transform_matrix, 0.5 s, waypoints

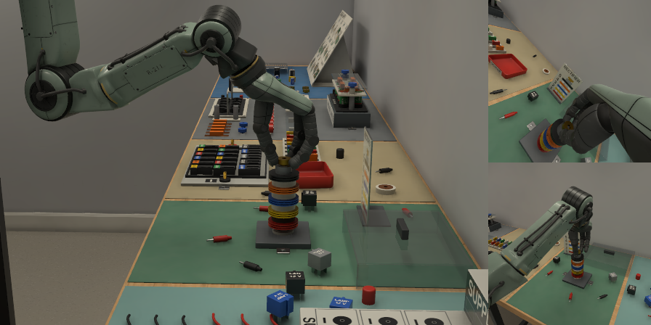R 497 -108 158, 0 0 -100, 99 17 0, 13, tips 22 40 148, 29 74 150, 4 71 150, -16 67 146. Camera 320 -1326 515, 8 95 -29, 100 -9 0
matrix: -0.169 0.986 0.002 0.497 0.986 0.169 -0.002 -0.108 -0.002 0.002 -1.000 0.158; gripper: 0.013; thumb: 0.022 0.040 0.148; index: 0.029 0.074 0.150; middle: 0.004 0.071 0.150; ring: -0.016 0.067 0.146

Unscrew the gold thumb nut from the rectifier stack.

matrix: -0.839 0.544 0.002 0.499 0.544 0.839 0.000 -0.110 -0.002 0.001 -1.000 0.158; gripper: 0.000; thumb: 0.018 0.061 0.140; index: 0.027 0.058 0.144; middle: 0.006 0.064 0.146
